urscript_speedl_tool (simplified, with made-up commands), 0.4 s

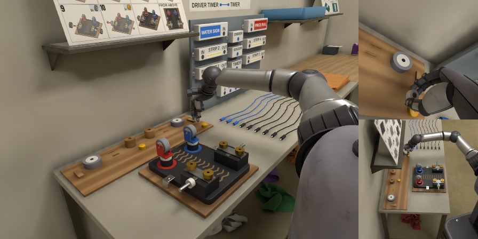R 51 381 876, -6 99 -10, -31 7 95, 14, tips 13 26 105, 20 52 105, 5 54 105, -8 34 48. Base. Camera 426, -2 40 92, 100 5 0

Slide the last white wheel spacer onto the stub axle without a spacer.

speedl(in_tool([-0.088, -0.230, -0.056, 0.76, 0.86, 0.35]), a=5)
rq_move(254)
set_thumb([0.002, 0.005, -0.002])
set_index([-0.002, -0.003, -0.001])
set_middle([0.000, -0.005, -0.003])
set_ring([-0.003, 0.004, -0.005])
set_base([0.000, 0.000, 0.000])
